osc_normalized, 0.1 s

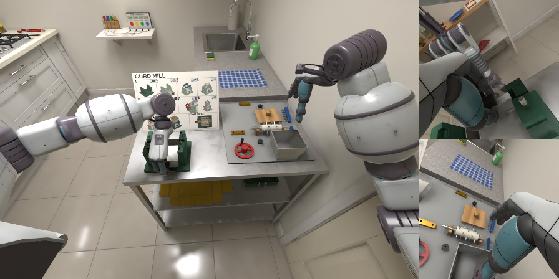R 659 -218 1164, 0 0 -100, 100 0 0, 119, tips 21 -14 152, 30 130 154, 6 130 155. L 460 266 945, 0 0 -100, 98 19 0, 27, tips 21 -33 153, 29 -80 154, 6 -80 154. Base. Camera 106 13 1546, 65 11 -75, 16 -99 0

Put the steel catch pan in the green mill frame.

[0.000, 0.000, 0.000, 0.000, 0.000, 0.000, -1.00, 0.000, 0.000, 0.000, 0.000, 0.000, 0.000, 0.000, 0.000, 0.000, 0.000, 0.000, 0.000, 0.000, 0.000, 0.000, 0.80, 0.000, 0.000, 0.000, 0.000, 0.000, 0.000, 0.000, 0.000, 0.000, 0.000, 0.000, 0.000]
